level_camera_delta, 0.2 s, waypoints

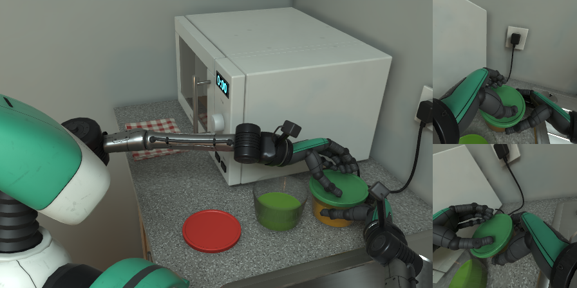R 272 560 679, -50 42 76, 83 0 56, 90, tips 15 -4 125, 21 103 125, 4 100 125, -12 94 122, -28 96 107. L 265 507 696, 69 64 -33, -59 24 -77, 63, tips 20 -9 124, 21 -87 125, 4 -87 125, -11 -89 122, -26 -90 109. Camera 603, 0 52 85, 100 -1 0

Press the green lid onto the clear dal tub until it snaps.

R500500500500500500485t500505501i500495501m500499500r500500500 L503516500500500501503t492503500i500501500m500500500r499501500l499500500
